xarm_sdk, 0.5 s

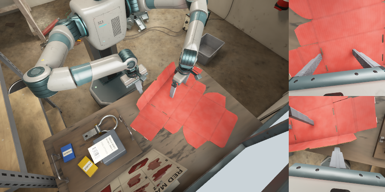R 558 -108 65, 12 16 -98, -9 -98 -17, 0. L 667 103 15, 1 0 -100, 16 -99 0, 127. Base. Camera 940 -400 811, -39 33 -86, 64 77 0
right.set_servo_cartesian([558.4, -107.8, 64.8, -170.2, -5.9, -6.4])
right.set_gripper_position(0)
left.set_servo_cartesian([667.0, 102.8, 14.9, -180.0, -0.3, 9.4])
left.set_gripper_position(845)
base.move(0.0, 0.0, 0.0)

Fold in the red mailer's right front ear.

right.set_servo_cartesian([560.0, -134.2, 24.6, -173.5, -12.8, 7.8])
right.set_gripper_position(3)
left.set_servo_cartesian([665.9, 104.0, 4.0, -179.7, 0.0, 8.9])
left.set_gripper_position(850)
